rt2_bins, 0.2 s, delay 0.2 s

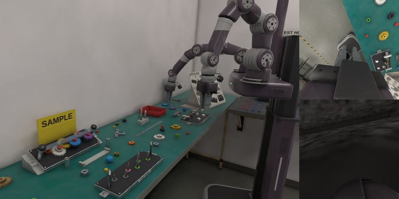R 565 -385 24, 12 -4 -99, -30 -95 0, 25. L 291 320 177, 0 0 -100, 59 -81 0, 20. Base. Camera 322 1341 450, 22 -94 -24, -97 -24 4

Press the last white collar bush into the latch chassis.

0 128 128 128 128 128 128 198 128 128 128 128 128 128 201 128 128 128
